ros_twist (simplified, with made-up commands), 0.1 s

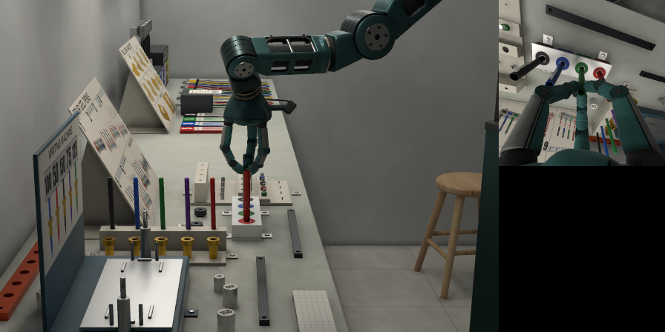R 231 469 135, 0 1 -100, -75 66 1, 9, tips 0 -13 153, 11 7 152, -11 7 152. Base. Camera -1228 1226 564, 86 -45 -25, -46 -89 1

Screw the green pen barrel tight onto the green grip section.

twist: {linear: {x: -0.003, y: -0.008, z: 0.001}, angular: {x: 0.01, y: 0.04, z: 0.96}}
gripper: {position: 0.013}
thumb: {thumb_x: 0.000, thumb_y: -0.015, thumb_z: 0.004}
index: {index_x: 0.015, index_y: 0.003, index_z: 0.002}
middle: {middle_x: -0.012, middle_y: 0.001, middle_z: 0.001}
cmd_vel: {linear: {x: 0.000, y: 0.000}, angular: {z: 0.00}}
